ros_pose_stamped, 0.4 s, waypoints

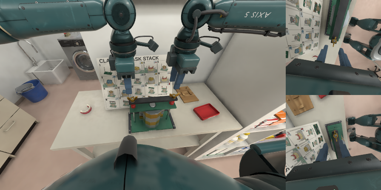R 393 -168 265, 1 0 -100, -100 1 -1, 36. L 386 9 267, 0 1 -100, -100 0 0, 36. Base. Head -7 46. Camera 110 -10 501, 69 -8 -71, -12 -99 0
right_pose: {position: {x: 0.3926, y: -0.1675, z: 0.2650}, orientation: {x: -0.705, y: 0.709, z: -0.002, w: 0.003}}
right_gripper: {position: 0.0359}
left_pose: {position: {x: 0.3857, y: 0.0086, z: 0.2671}, orientation: {x: -0.706, y: 0.708, z: 0.002, w: 0.004}}
left_gripper: {position: 0.0359}
base: {forward: 0.0000, left: 0.0000, turn_left: 0.000}
head: {pan: -0.120, tilt: 0.796}

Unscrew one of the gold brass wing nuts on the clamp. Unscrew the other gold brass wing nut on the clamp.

right_pose: {position: {x: 0.3805, y: -0.1763, z: 0.2103}, orientation: {x: -0.704, y: 0.711, z: -0.002, w: 0.002}}
left_pose: {position: {x: 0.3834, y: 0.0000, z: 0.2115}, orientation: {x: -0.703, y: 0.711, z: 0.002, w: 0.003}}
base: {forward: -0.0002, left: 0.0000, turn_left: 0.000}
